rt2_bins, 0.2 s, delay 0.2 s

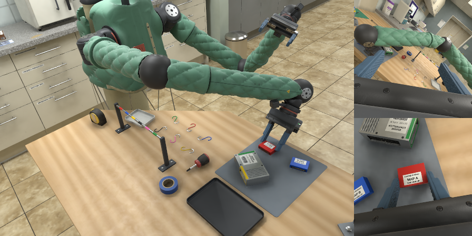R 937 -121 18, -11 -63 -77, -99 17 0, 54. L 772 168 288, 18 -98 -7, -90 -20 39, 110. Camera 1287 -877 749, -60 54 -59, 73 68 -11

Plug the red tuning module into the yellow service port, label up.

0 131 128 135 124 121 144 160 128 128 128 128 128 128 0
